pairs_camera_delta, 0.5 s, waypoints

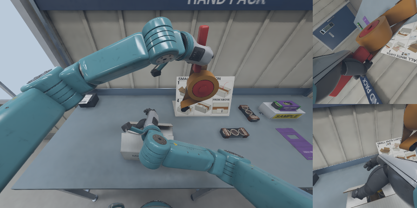R -75 68 480, -62 12 78, 57 -62 55, 80, tips 15 -1 124, 21 94 126, 4 94 125. L 149 -191 384, 24 -56 80, -94 -34 4, 0, tips 45 -69 100, 19 -31 88, 6 -30 78. Base. Head 0 42. Camera 620, 0 -74 -67

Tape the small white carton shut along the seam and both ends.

R: position x=+0 y=+30 z=+27 rotation rx=-0.1 ry=+0.0 rz=+0.0 grip=+1 thumb thumb_x=+0 thumb_y=-1 thumb_z=+0 index index_x=+0 index_y=+0 index_z=+0 middle middle_x=+0 middle_y=-1 middle_z=+0 | L: position x=+5 y=+33 z=+16 rotation rx=-0.4 ry=+0.1 rz=-0.1 thumb thumb_x=-5 thumb_y=-13 thumb_z=-16 index index_x=+0 index_y=+1 index_z=-1 middle middle_x=+0 middle_y=-1 middle_z=-9 | base forward=+0 left=+0 turn_left=+0.0
